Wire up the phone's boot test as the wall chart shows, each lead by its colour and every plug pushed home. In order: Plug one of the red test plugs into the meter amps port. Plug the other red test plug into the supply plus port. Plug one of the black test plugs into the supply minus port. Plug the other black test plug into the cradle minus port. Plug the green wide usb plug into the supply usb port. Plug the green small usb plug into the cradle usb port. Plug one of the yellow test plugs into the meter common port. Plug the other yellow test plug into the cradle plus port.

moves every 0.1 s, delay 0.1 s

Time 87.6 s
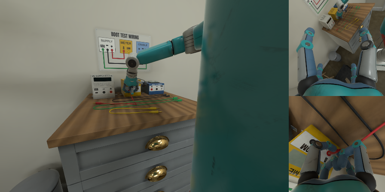C513 R476528403481584550407500464005t500490611i513500573m500508611r501500572e554463358 L418430241520555581597477492126t500573623i573500623m500427623r427500623e393458157 E442513

R499497504
R499496504500500501500
R499497505498500500500
R498497507
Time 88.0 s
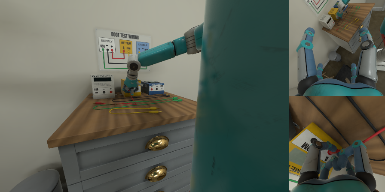C513 R476528404479582553407500464005t500490611i513500573m500508611r501500572e554464358 L418430241520555581597477492126t500573623i573500623m500427623r427500623e393458157 E442513

R498497508
R497498509
R497498510
R497498512501500500500r509500495
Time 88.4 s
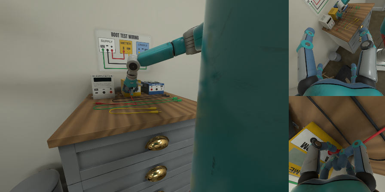C513 R475528405479583553407500464005t500490611i513500573m500508611r501500572e553464359 L418430241520555581597477492126t500573623i573500623m500427623r427500623e393458157 E442513

R497498513
R497498513
Rr510500495
hold
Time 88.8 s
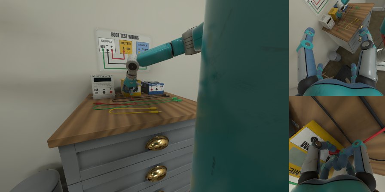C513 R475528407480583553407500464005t500489610i513500572m500508610r501500572e552465359 L418430241520555581597477492126t500573623i573500623m500427623r427500623e393458158 E442513

hold
R499498507
R500497504
R500497502
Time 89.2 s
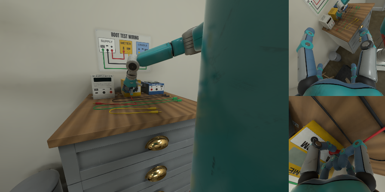C513 R475528406480582553407500464005t500490611i513500572m500508611r502500572e553464359 L418430241520555581597477492126t500573623i573500623m500427623r427500623e393458157 E442513

R501497500
R501497499
R501498499
hold
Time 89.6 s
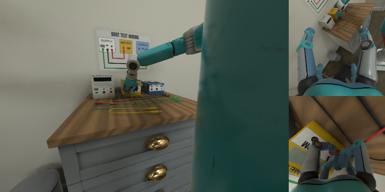C513 R475528405479582553407500464005t500490611i514500572m500508611r502500572e554464358 L418430241520555581597477492126t500573623i573500623m500427623r427500623e393458157 E442513

hold
Rt500501498i577500541m500492493r507500516
Rt500495500m500508500r472500550
Rt500494500i581500537m500510500r415500546
Rt500495500i574500541m500511500r403500537
R502499499t500498500i577500540m500504501r403500536
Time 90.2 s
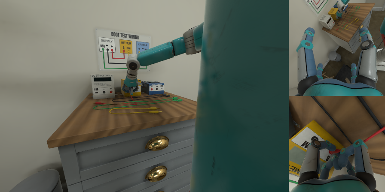C513 R475528406480582553407500464016t500485611i513500574m500514611r502500573e554464358 L418430241520555581597477492126t500573623i573500623m500427623r427500623e393458157 E442513

R502498498t500501500i581500537m500499500
R502497497i577500541
R503495494i581500539m500498500
R504491491i582500539
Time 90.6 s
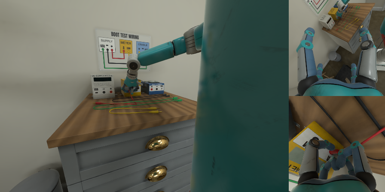C513 R476527404480582553407500464017t500485611i508500574m500515611r496500574e555463358 L418430241520555581597477492126t500573623i573500623m500427623r427500623e393458157 E442513

R504486490i581500540r414500539
R504482489499500500500i587500536r410500536
R504478485496499499500i585500538
R502476480494496498500i583500540r416500539
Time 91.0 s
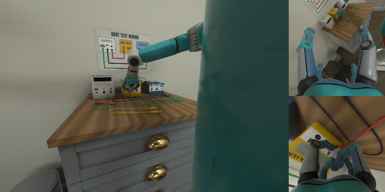C513 R478521400480583552407500464016t500485611i506500574m500515611r494500574e558460357 L418430241520555581597477492126t500573623i573500623m500427623r427500623e393458157 E442513

R489482476495487497500i585500538r411500536
R475490476496478498500r415500538
R466496477498473499500r418500541
R464500477499471499500r412500536e483501503
